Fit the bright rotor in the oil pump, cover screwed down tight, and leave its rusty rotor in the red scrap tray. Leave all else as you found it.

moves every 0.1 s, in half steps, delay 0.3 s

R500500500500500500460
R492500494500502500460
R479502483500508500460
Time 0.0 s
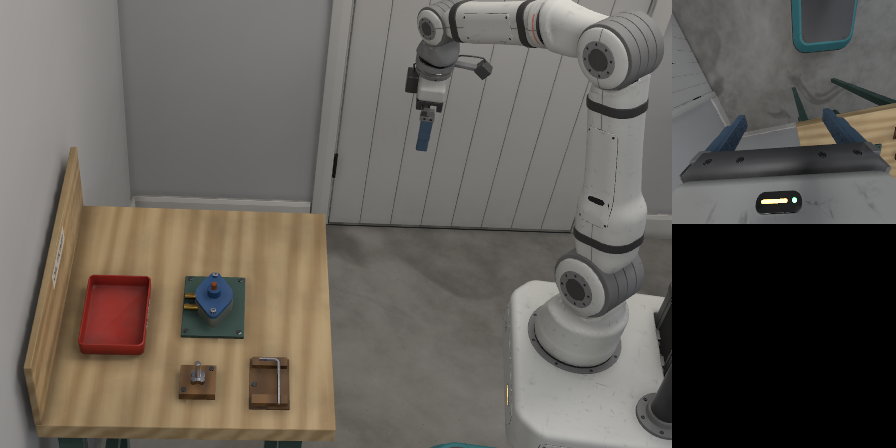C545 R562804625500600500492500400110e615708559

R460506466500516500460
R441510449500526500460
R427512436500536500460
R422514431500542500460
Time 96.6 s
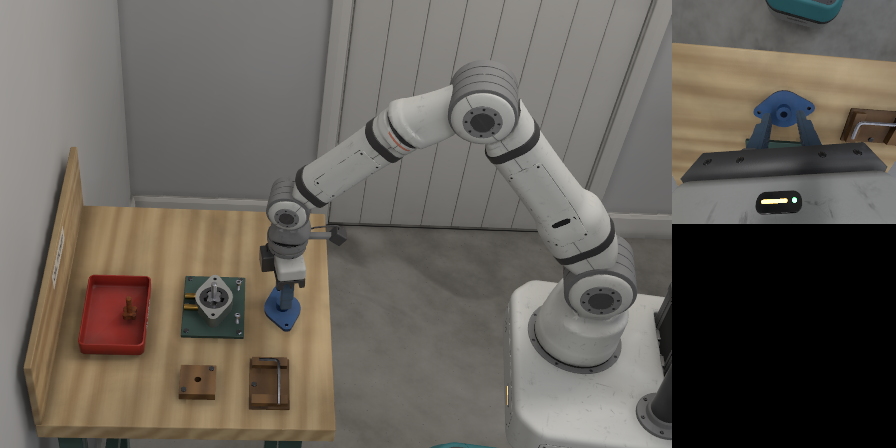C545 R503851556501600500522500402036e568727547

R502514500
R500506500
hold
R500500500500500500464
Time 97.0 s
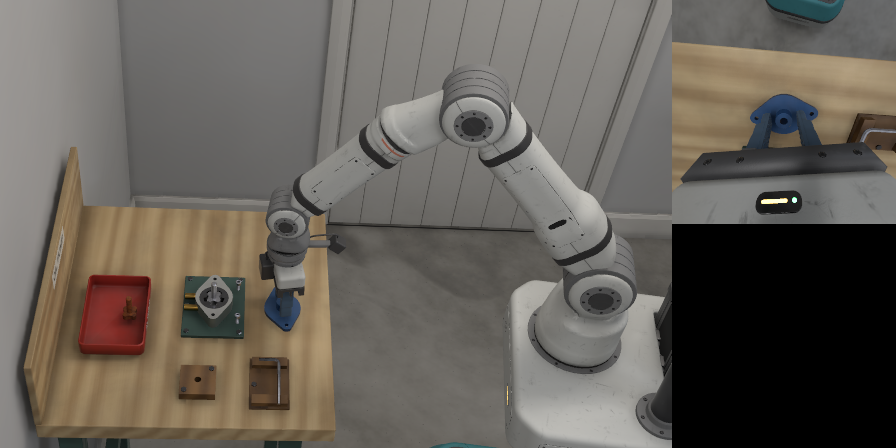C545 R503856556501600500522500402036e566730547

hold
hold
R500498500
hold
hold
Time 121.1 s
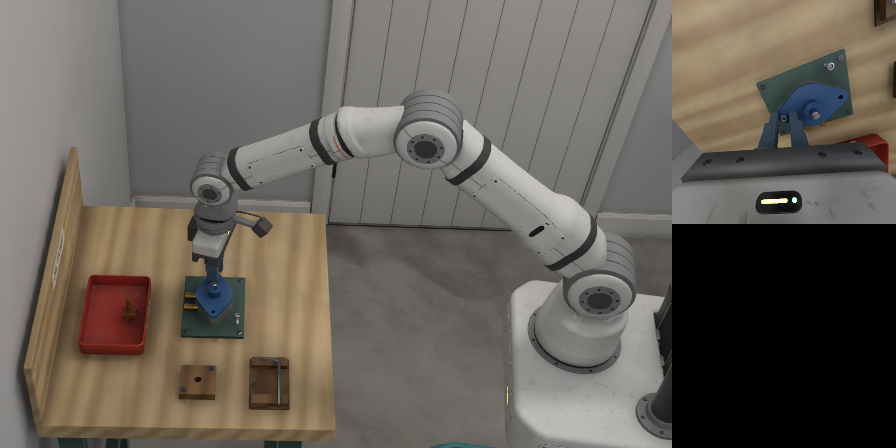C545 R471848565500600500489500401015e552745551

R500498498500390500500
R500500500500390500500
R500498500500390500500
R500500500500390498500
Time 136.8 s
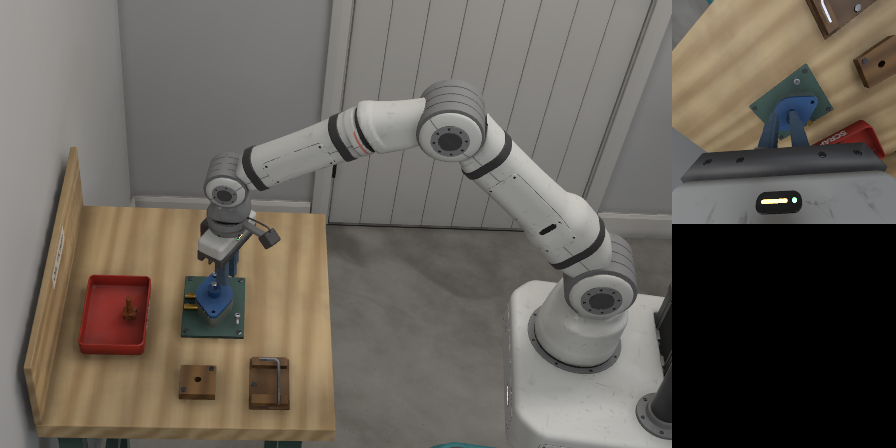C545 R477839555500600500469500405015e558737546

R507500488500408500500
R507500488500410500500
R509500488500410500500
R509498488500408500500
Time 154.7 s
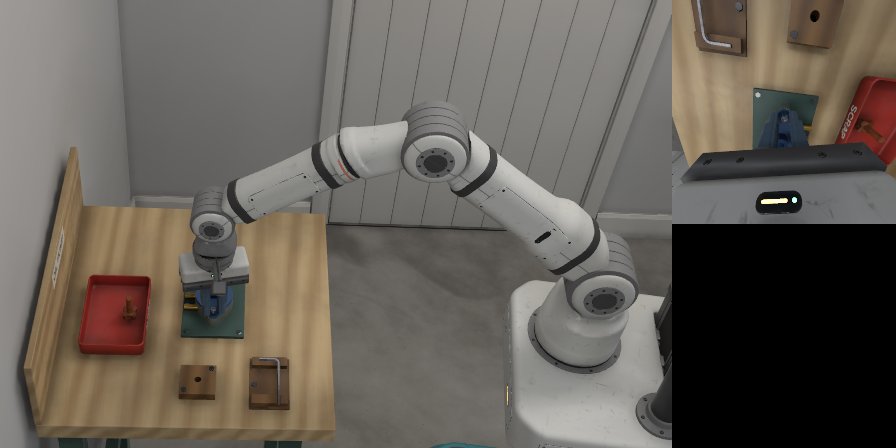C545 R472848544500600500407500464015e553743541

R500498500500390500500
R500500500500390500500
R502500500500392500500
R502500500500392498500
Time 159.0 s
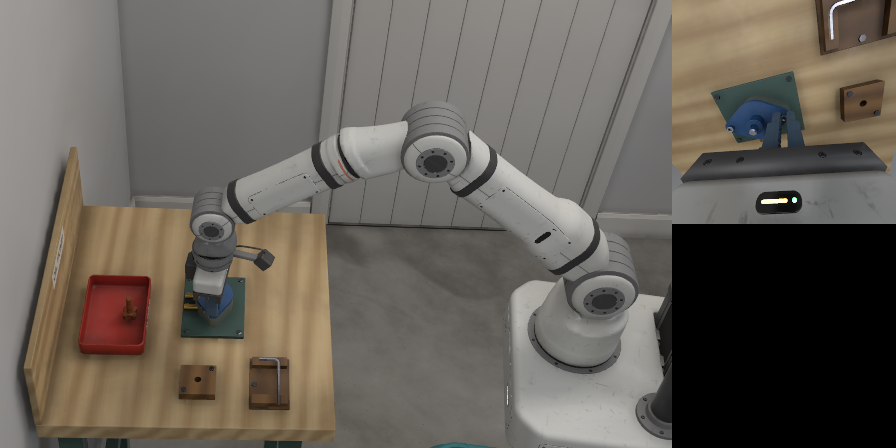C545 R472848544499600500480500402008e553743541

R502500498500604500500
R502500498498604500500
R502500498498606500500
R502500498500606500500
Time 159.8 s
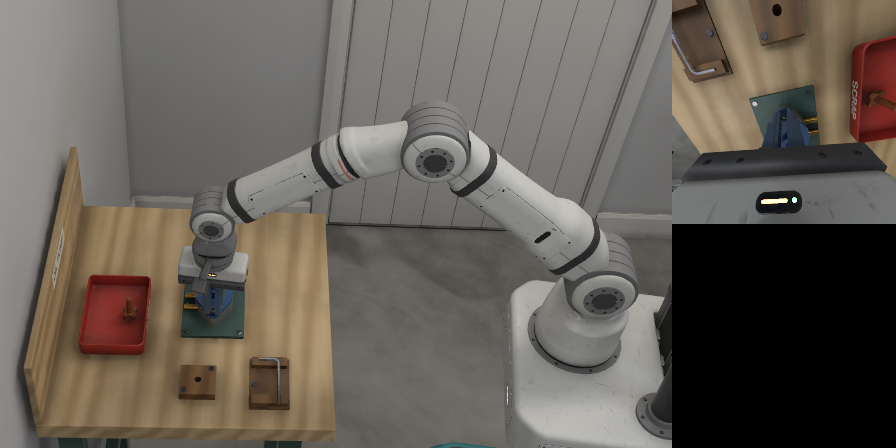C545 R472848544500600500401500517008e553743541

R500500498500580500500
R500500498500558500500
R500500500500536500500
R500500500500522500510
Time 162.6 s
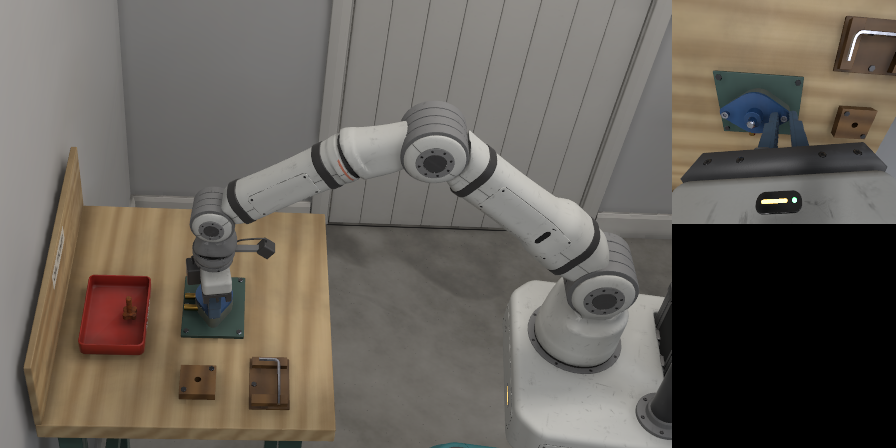C545 R472848544500600500531500405015e553743541

R500498500500390500500
R502500500500392500500
R502500500500392500500
R500500500500390500500
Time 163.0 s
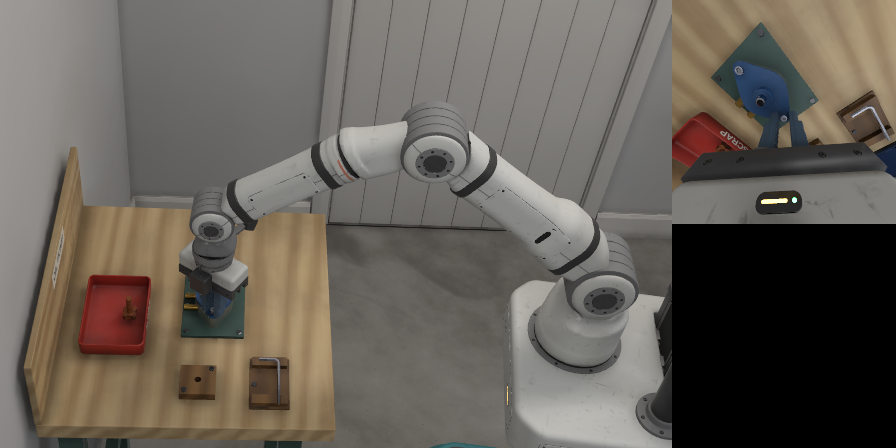C545 R472848544500600500590500457015e553743541

R500500500500390500500
R500500500500398500500
R500498500500436500500
R500498500500476500500
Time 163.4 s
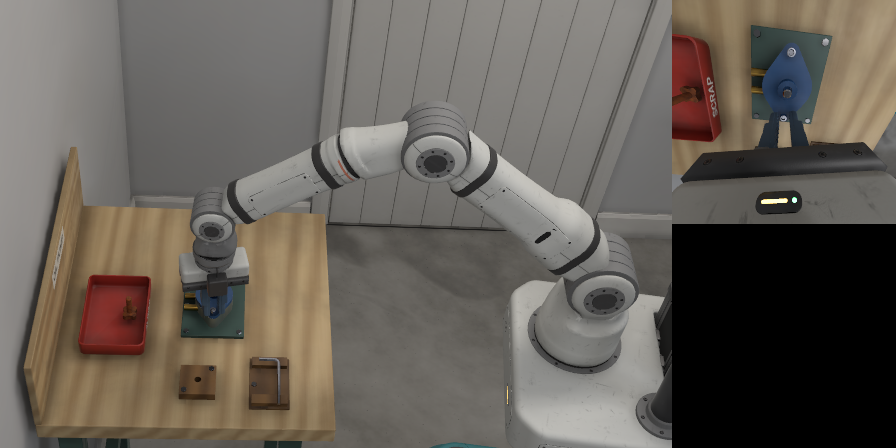C545 R472848544500600500594500535015e553743541

hold
R500500500500500500485
hold
hold
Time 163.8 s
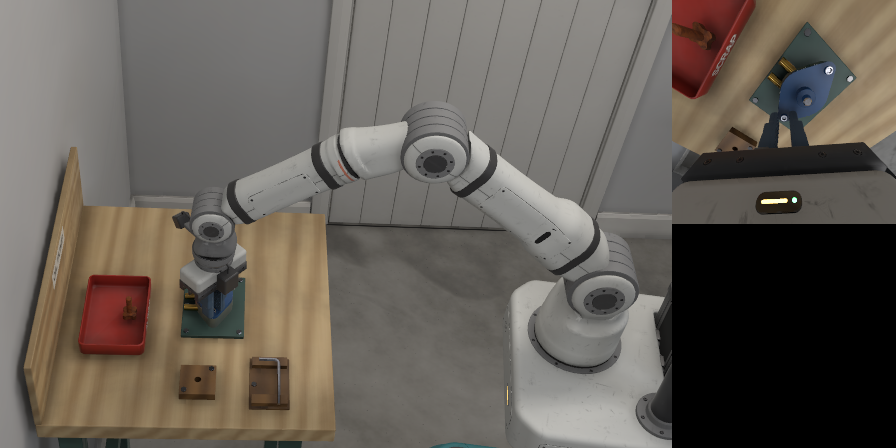C545 R472848544500600500566500575015e553743541

hold
hold
hold
hold
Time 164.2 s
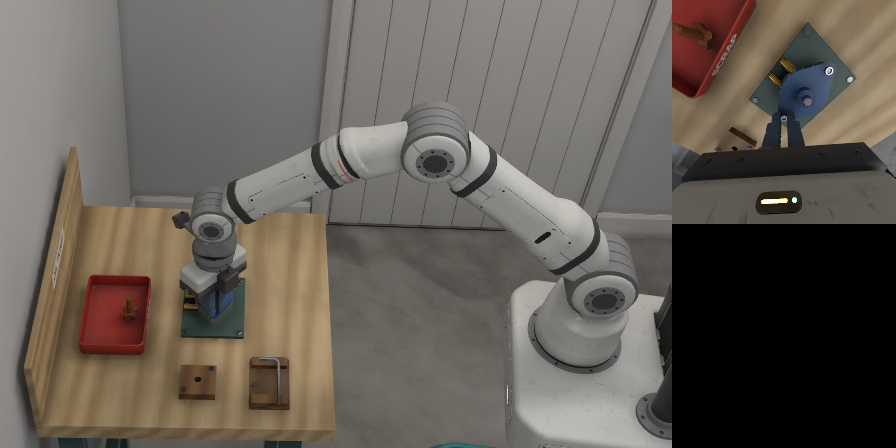C545 R472848544500600500566500575008e553743541

hold
R500500500500544500500
R500500500500586500500
R500500500500602500500
R500500500500604500500
R502500500500604500500
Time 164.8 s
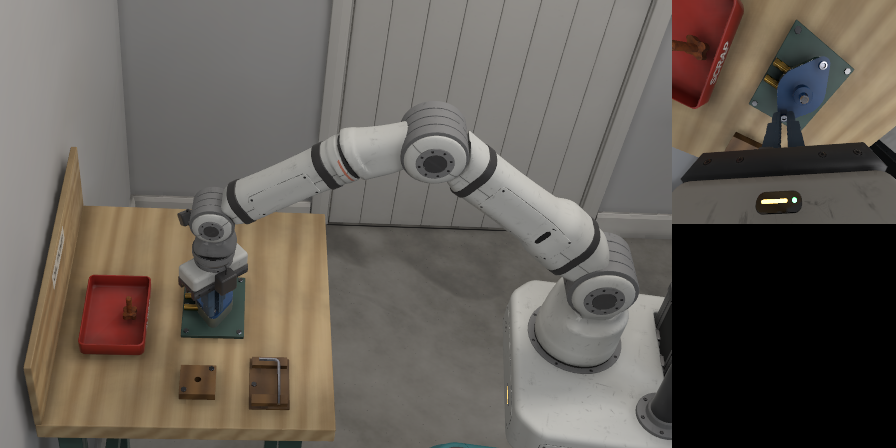C545 R472848544500600500586500552008e553743541

R502500500500604500500
R502500500500606500500
R502500500500606500500
R502500500500604500500
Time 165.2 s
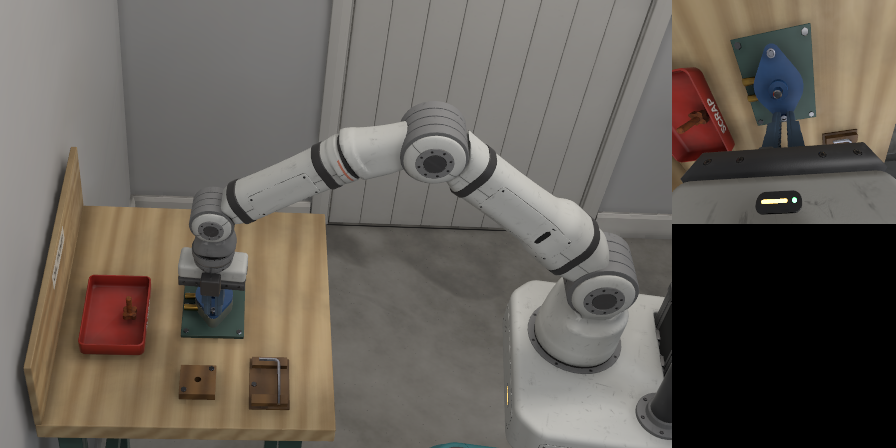C545 R472848544500600500599500488008e553743541

R502500500500604500500
R502500500500604500500
R502500500500604500500
R502500500500606500500
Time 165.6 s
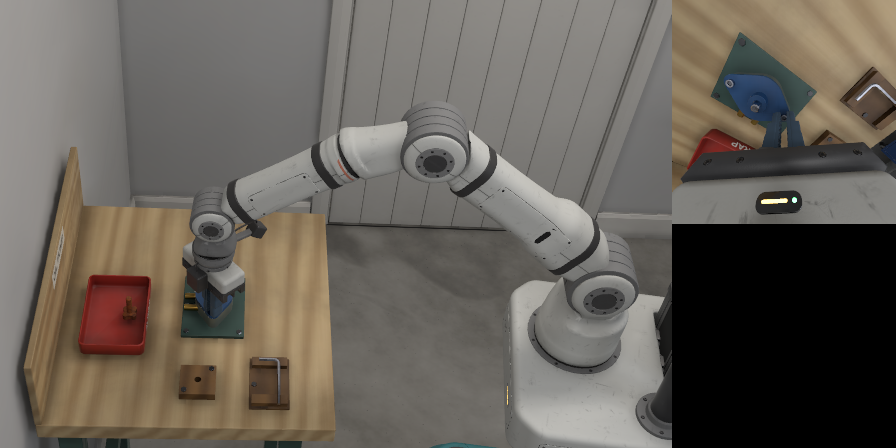C545 R472848544500600500562500422008e553743541

R502500500500606500500
R502500500500604500500
R502500500500604498500
R502500498500604498500
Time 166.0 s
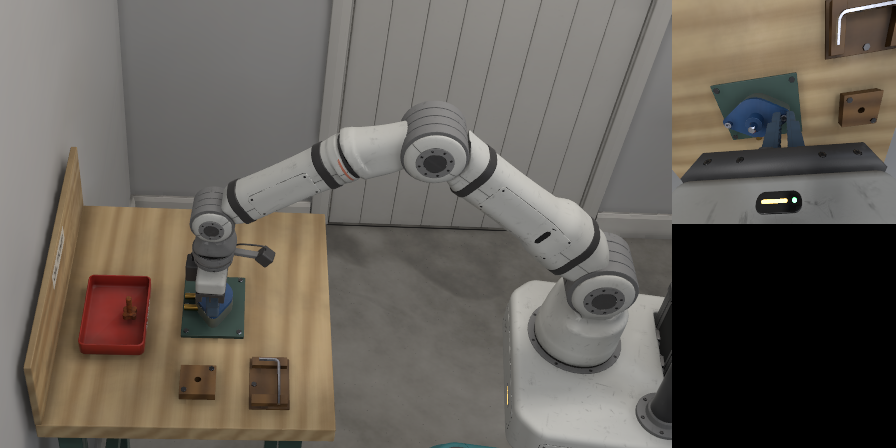C545 R472848544499600500480500402008e553743541

R502500498500604500500
R502500498500604500500
R502500498500606500500
R502500498500606500500
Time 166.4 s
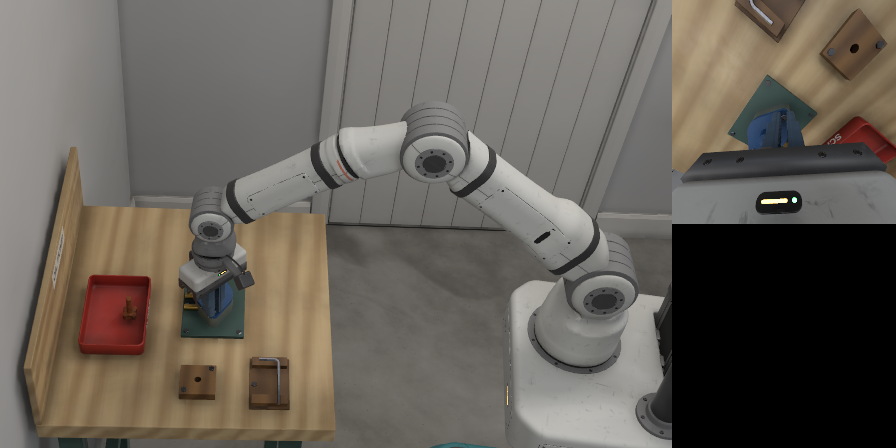C545 R472848544500600500424500435008e552743541

R502500498500604500500
R502500498500604500500
R502500498500604500500
R500500498500604500500
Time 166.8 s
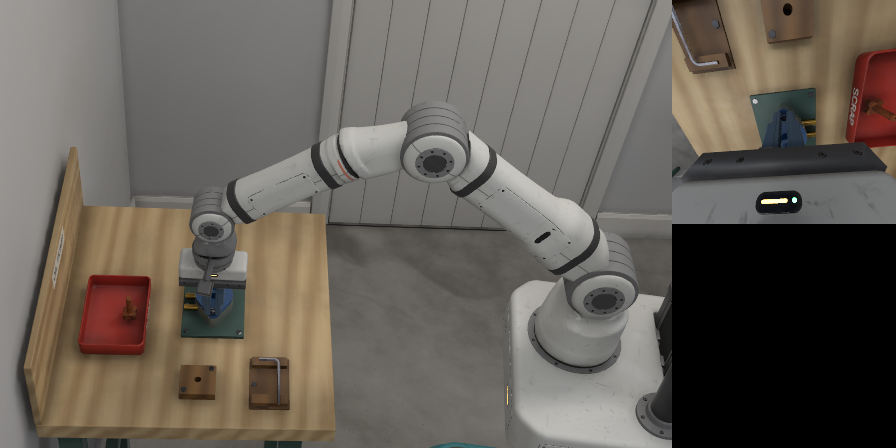C545 R472848544500600500400500507008e553743541

R500500498500600500500
R500500498500582500500
R500500498500558500500
R500500500500536500500
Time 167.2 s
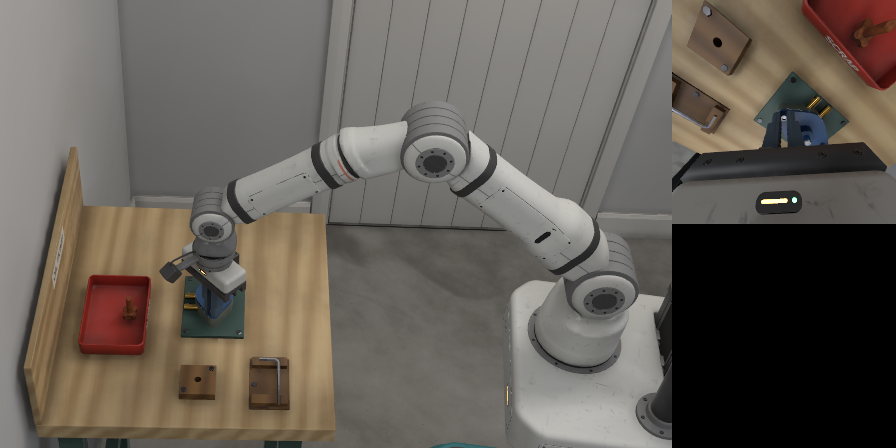C545 R472848544500600500433500574008e553743541

R500500500500520500510
R500500500500510500507
hold
hold
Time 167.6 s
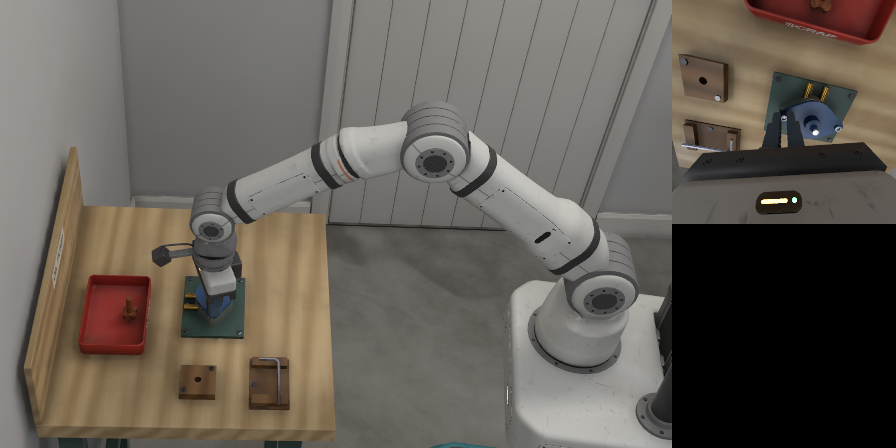C545 R472848544500600500466500594008e553743541

R500500500500492500500
R500500500500454500500
R500500500500414500500
R500498500500394500500
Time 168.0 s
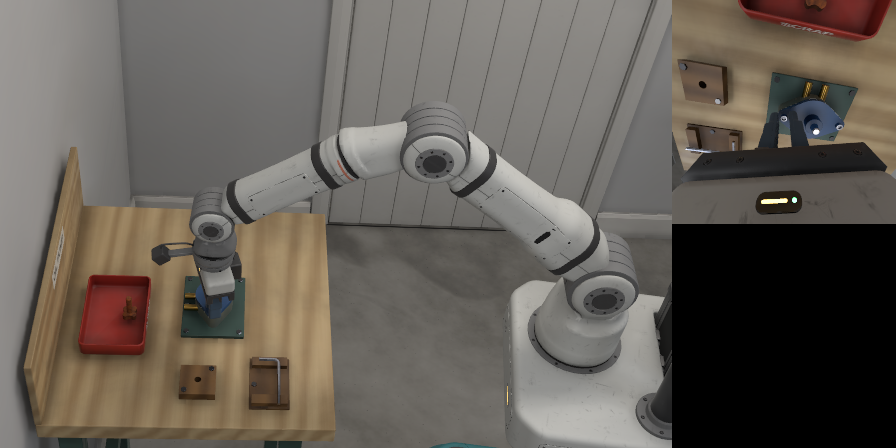C545 R472848544500600500468500595015e552743541

R502498500500392500500
R502498500500392500500
R500500500500390500500
R500500500498390500500
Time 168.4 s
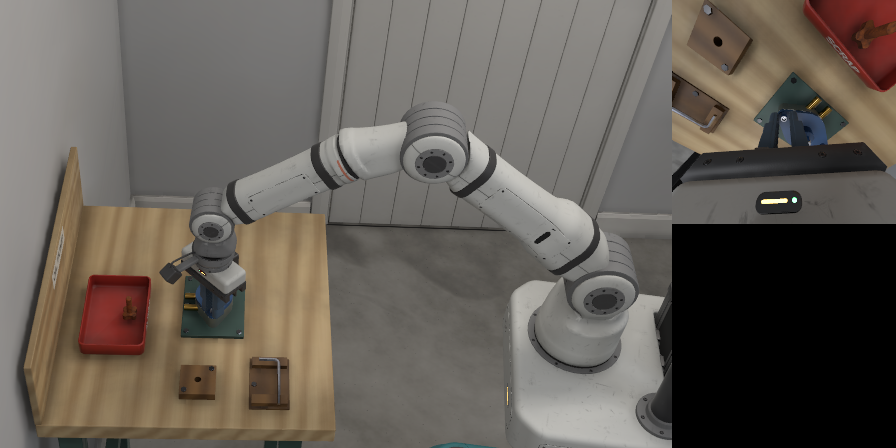C545 R472848544500600500419500559015e552743541

R500500500498390500500
R500500500500390500500
R500500500500390500500
R500500500500392500500
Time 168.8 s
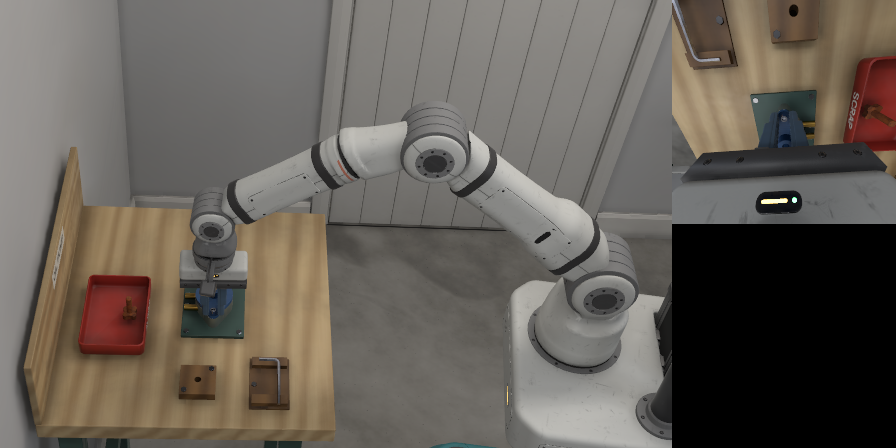C545 R472848544500600500404500473015e553743541

R500498500500392500500
R502498500500390500500
R502500500500390500500
R500500500500390500500
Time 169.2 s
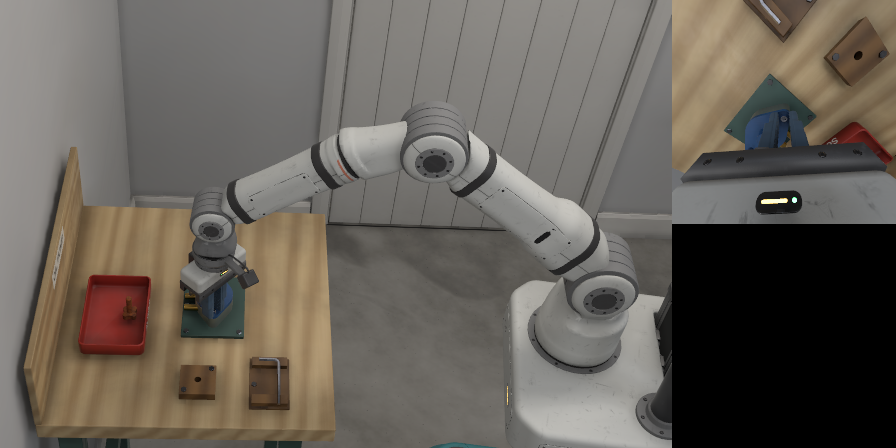C545 R472848544500600500444500417015e552743541

R500500500500390500500
R500500500500392500500
R500500500500392500500
R500498500500390500500
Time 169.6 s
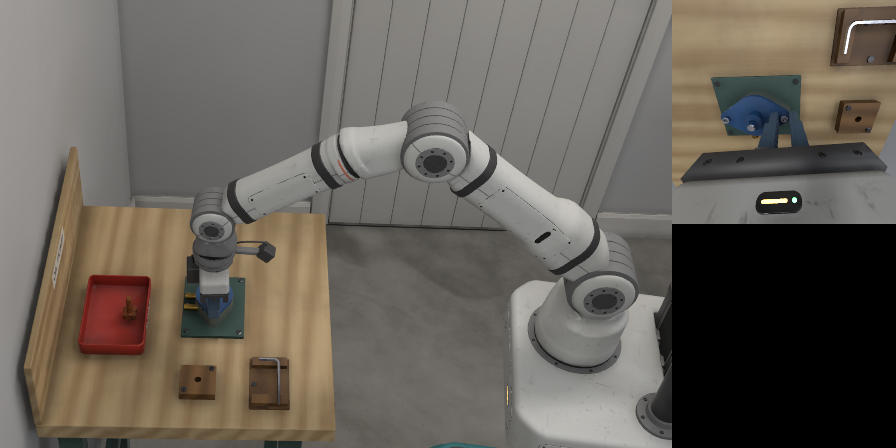C545 R472848544500600500522500402015e553743541

R500498500500390500500
R500498500500390500500
R500500500500390500500
R502500500500392500500
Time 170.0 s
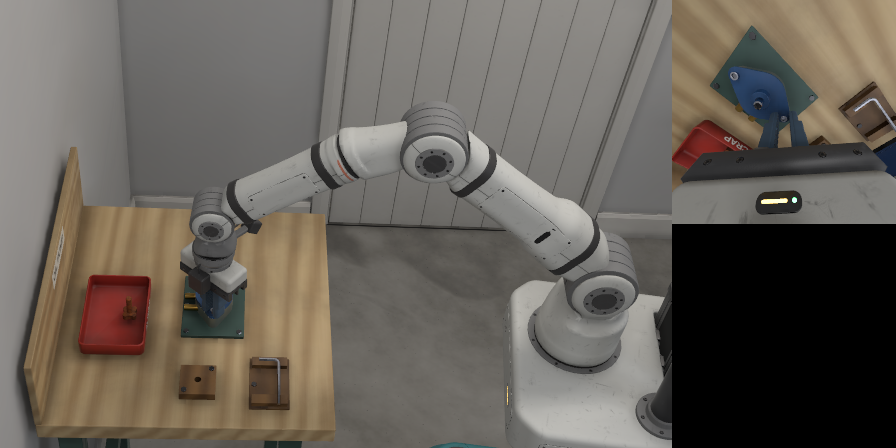C545 R472848544500600500585500448015e552743541

R502500500500392500500
R500500500500390500500
R500500500500398500500
R500500500500436500500
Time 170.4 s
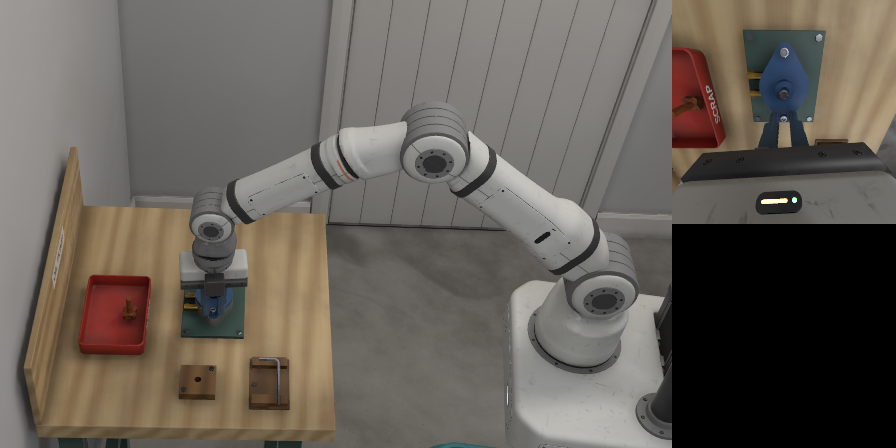C545 R472848544500600500597500525015e552743541

R500498500500476500500
hold
R500500500500500500485
hold
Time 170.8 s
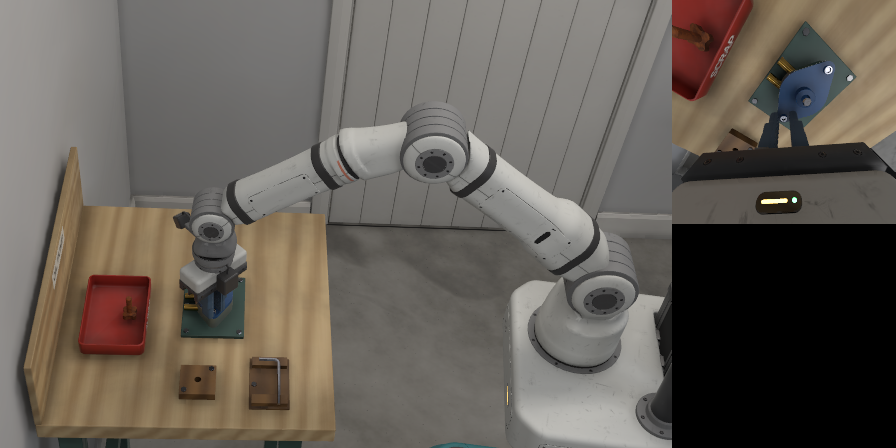C545 R472848544500600500567500575015e552743541

hold
hold
hold
hold
hold
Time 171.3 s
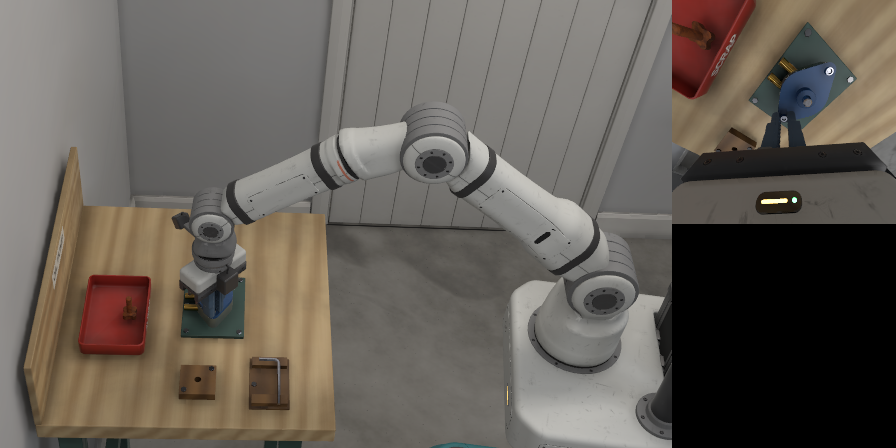C545 R472848544500600500566500575009e552743541

hold
R502500500500544500500
R502500500500588500500
R502500500500604500500
R502500500500606500500
R502500500500606500500
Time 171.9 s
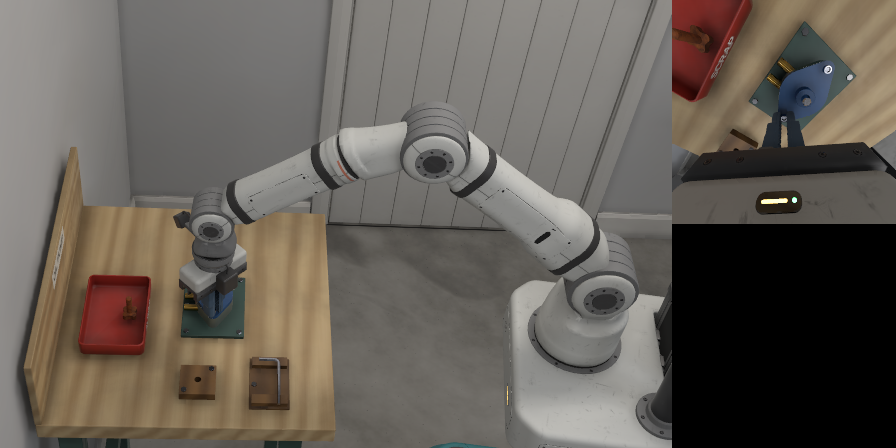C545 R472848544500600500581500559008e553743541

R502500500500606500500
R502500500500606500500
R502500500500602500500
R502500500500578498500
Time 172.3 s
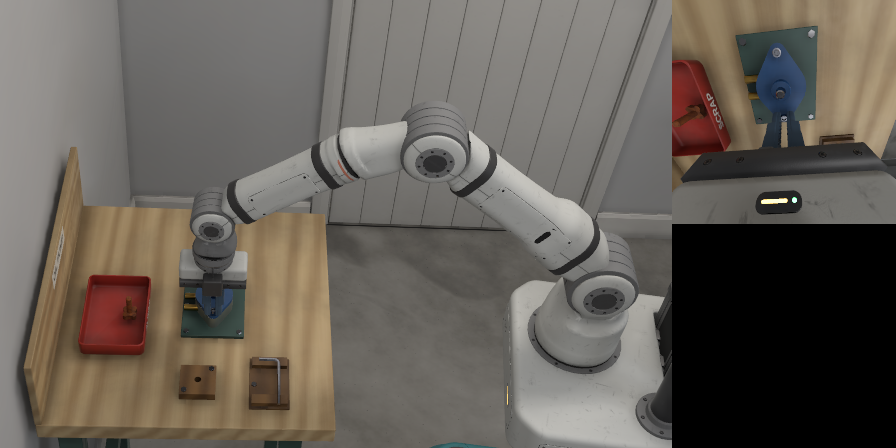C545 R472848544500600500600500495008e553743541

R502500500500552498500
R502500500500538500500
R502500500500534500500
R502500500500534500500
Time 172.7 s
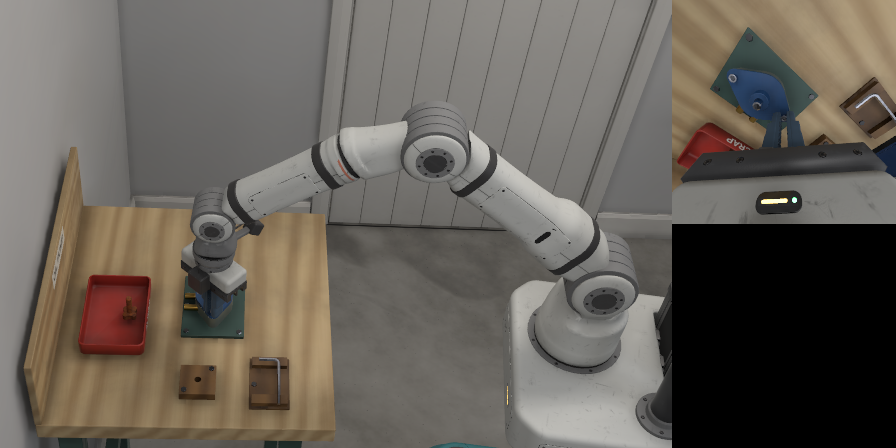C545 R472848544500600500573500432008e553743541

R502500500500540500500
R502500500500564500500
R502500500500590498500
R502500500500602498500
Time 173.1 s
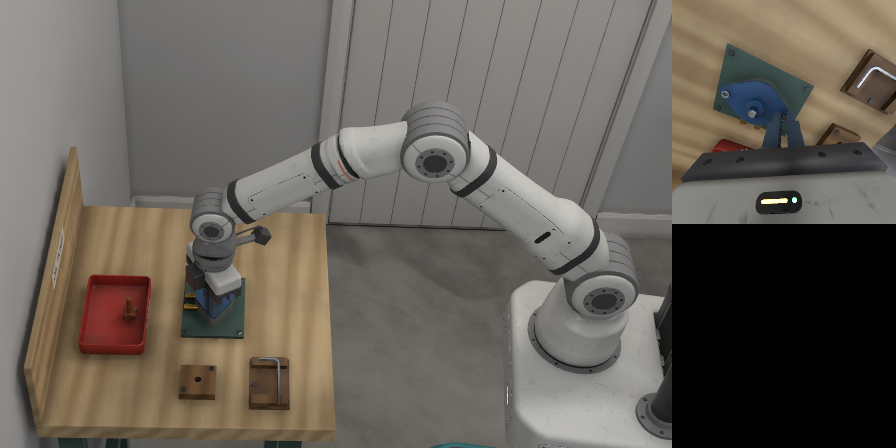C545 R472848544499600500552500415008e553743541

R502500500500606500500
R502500500500606500500
R502500500500606500500
R502500500500606500500
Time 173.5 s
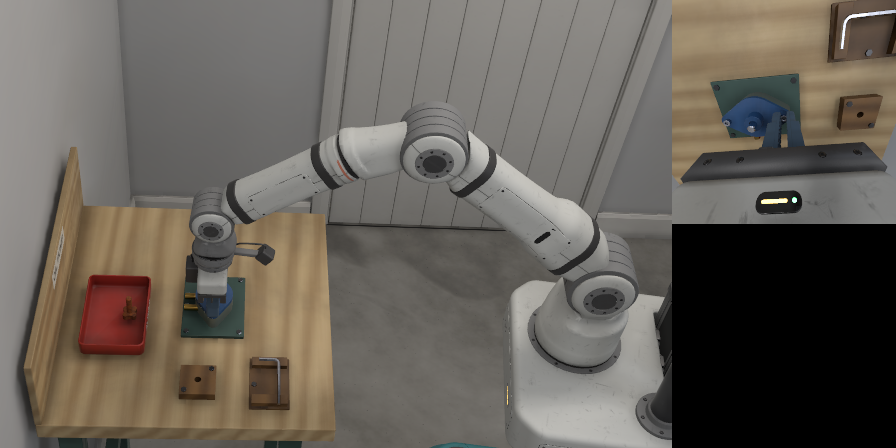C545 R472848544500600500496500400008e552743541

R502500500500602500500
R502500500500576500500
R502500500500546500500
R502500500500530500500
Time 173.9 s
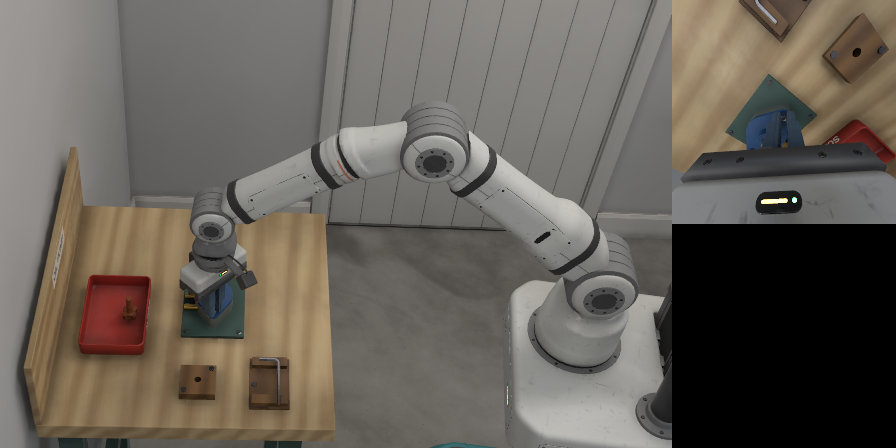C545 R472848544500600500427500432008e553743541

R502500500500528500500
R502500500500528500500
R502500500500526498500
R500500500500498500500
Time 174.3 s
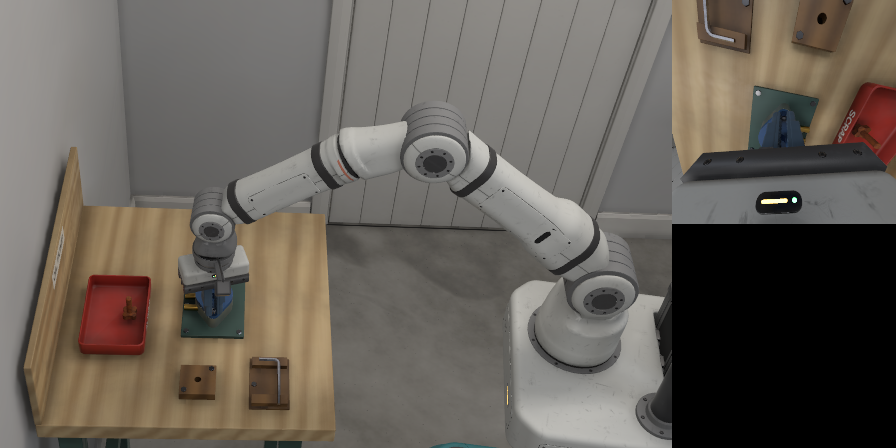C545 R472848544499600500404499470008e553743541

hold
hold
hold
hold
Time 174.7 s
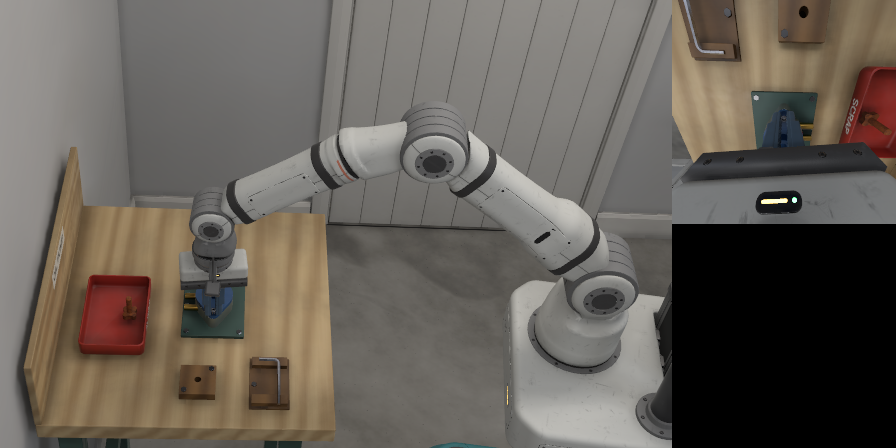C545 R472848544500600500402500480008e553743541

R500500500500498500510
R500500500500498500507
R500500500500500500500
hold
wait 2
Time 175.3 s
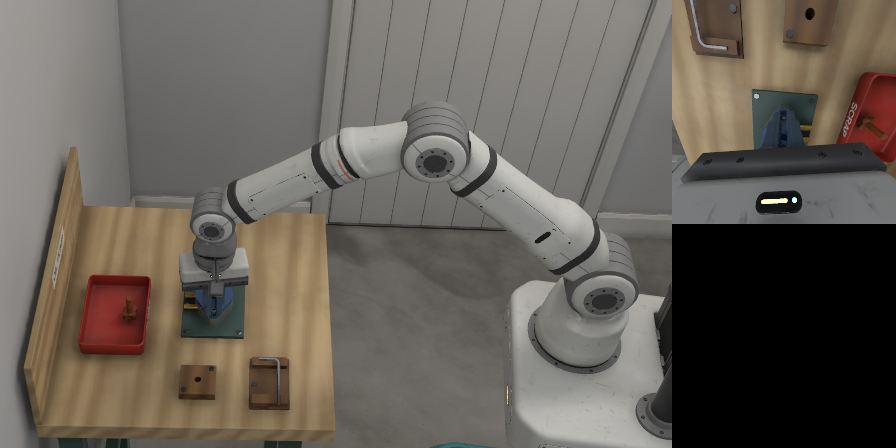C545 R472848544499600500403499477011e553743541

R500484500
R500468500500494500500
R502462504500470500500
R502466508500442500500
R499476514500422500500
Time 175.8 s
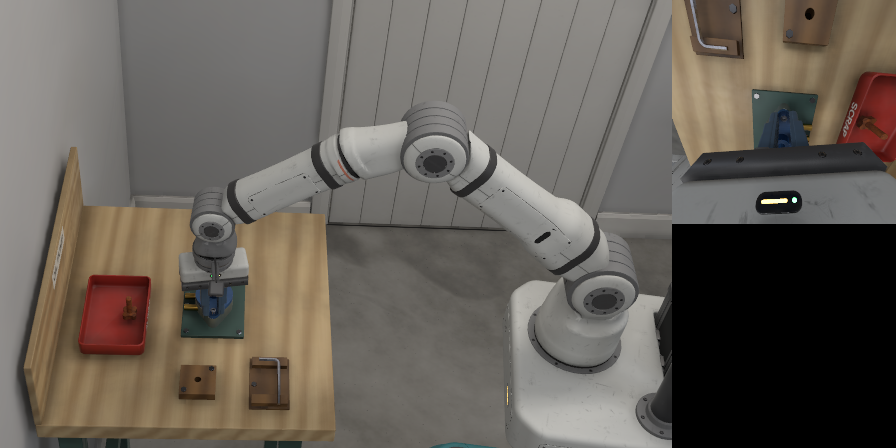C545 R472847544500600500403499477015e553743541

R499486518500412500500
R499492520500410500500
R499496522500410500500
R499498520500410498500
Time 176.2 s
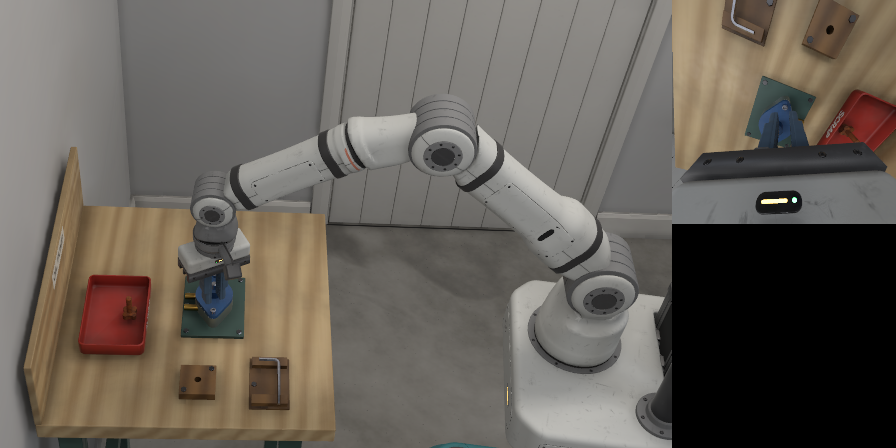C545 R472840545499600500418499443015e555740542

R499500520500410498500
R499500518500408500500
R499500518500408500500
R499500518500410500500
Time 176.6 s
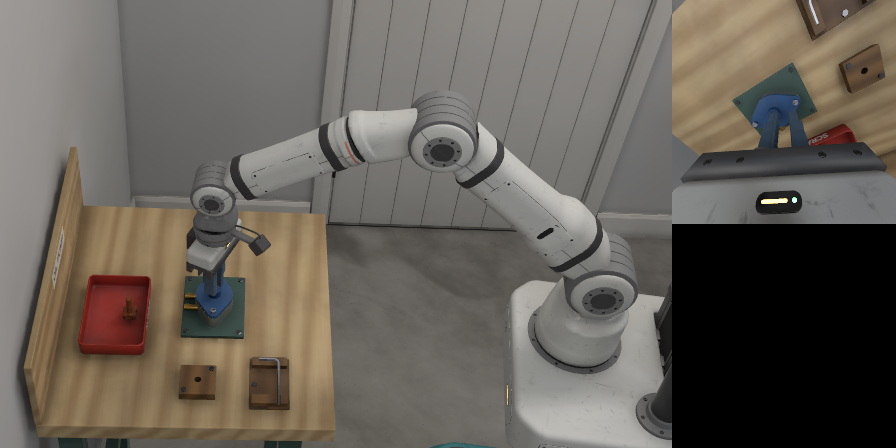C545 R472839550500600500470500405015e555740544

R499500518500410500500
R499500518500410500500
R499498518500408500500
R499500518500408500500
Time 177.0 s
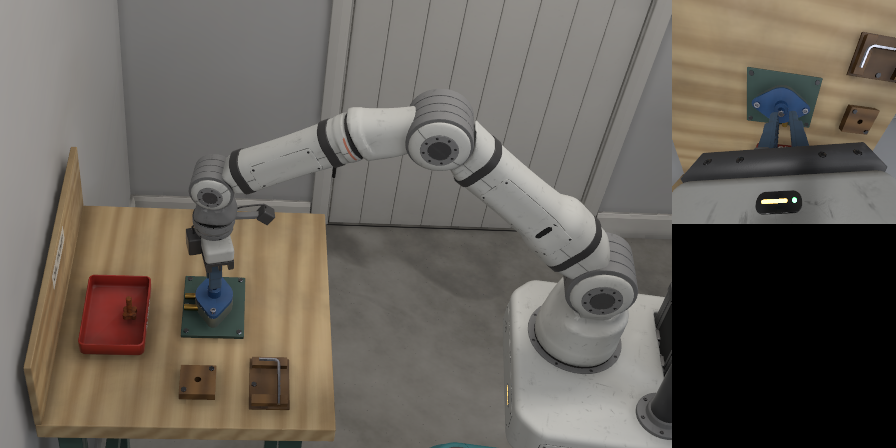C545 R472839554500600500536500407015e555741546

R499500518500410500500
R499500520500410500500
R499500520500410500500
R499502522500408500500
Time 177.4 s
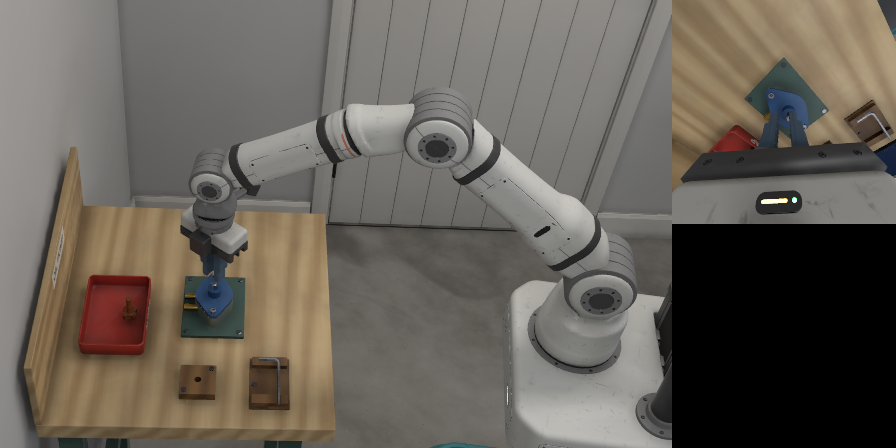C545 R471839558500600500586500449015e554741547

R499506520500408500500
R499514518498410500500
R499524514498416500500
R500530508500446500500
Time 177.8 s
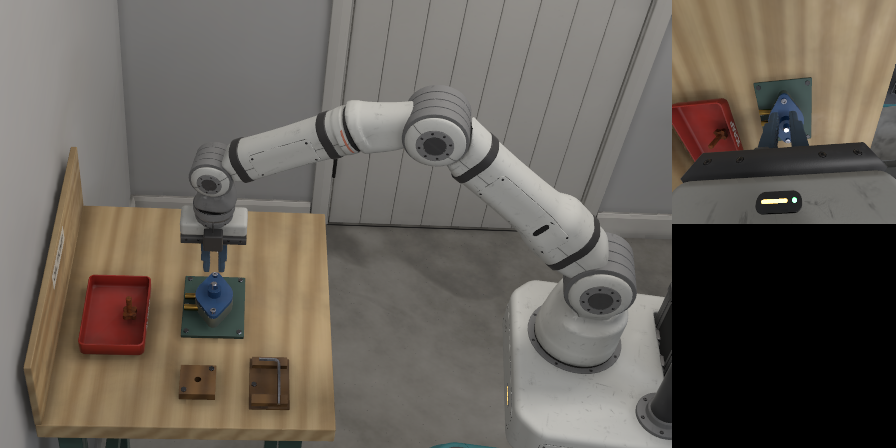C545 R471840562500600500599500514015e554742549

R500530502500478500500
R502524498500494502500
R502516500500500502485
R500506500500500500500
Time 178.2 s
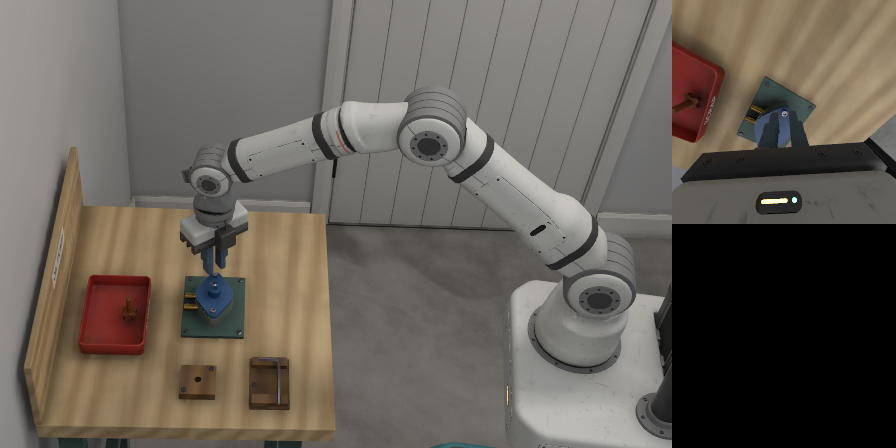C545 R471844565501600500577500564015e552744551

hold
R500500500
hold
hold
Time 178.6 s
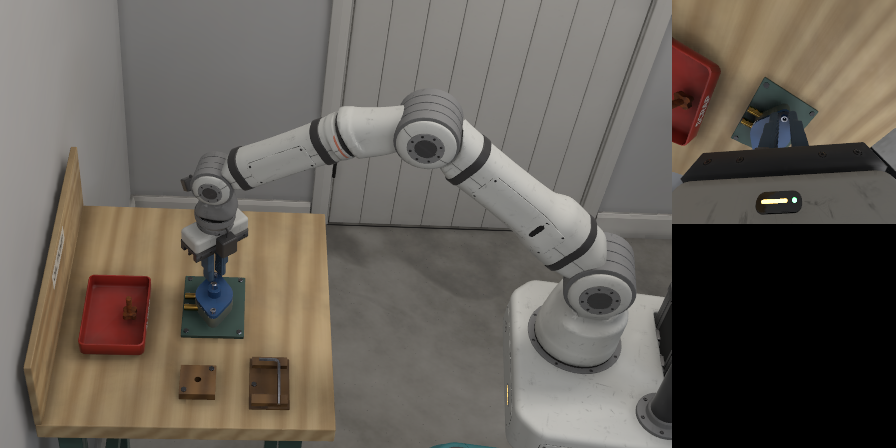C545 R471848565500600500575500566011e551746551

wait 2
R500500498500546500500
R500500498502590500500
R498500498502608500500
R498500498500610500500
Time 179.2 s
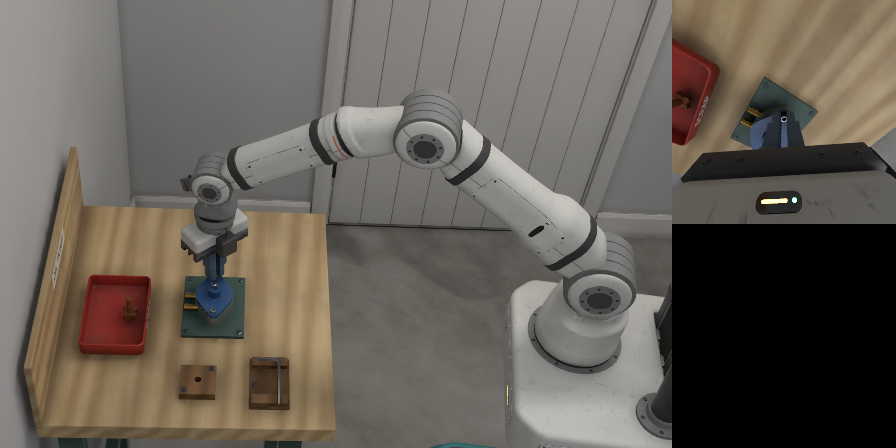C545 R471848565500600500577500564008e551746551

R498500498500612502500
R498500498500612502500
R498500498500612502500
R496500498500612500500
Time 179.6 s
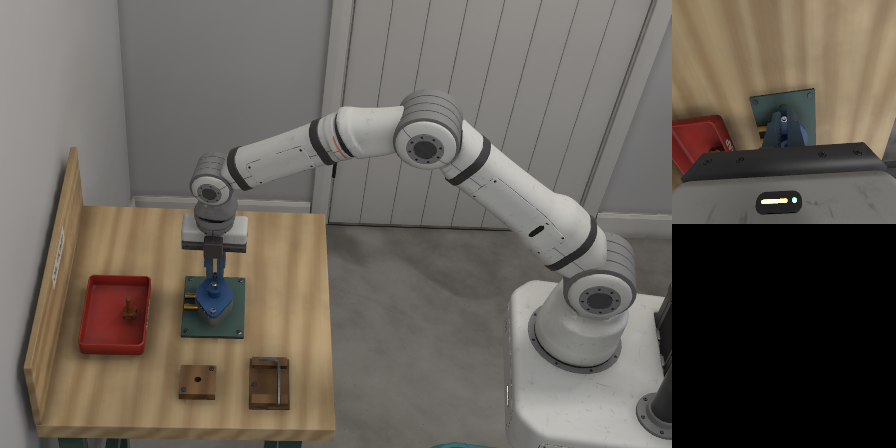C545 R471848565501600500600499491008e551746551

R496500498500610500500
R496500500500610502500
R496500500502612502500
R496500500502606502500
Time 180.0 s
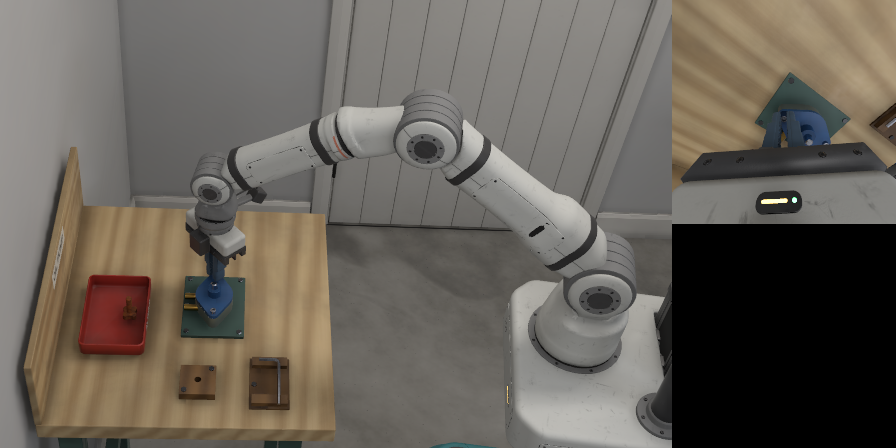C545 R471848565501600500562500421008e551746551

R496500500500582502500
R496500500500554502500
R496500500500540502500
R496500500500538502500
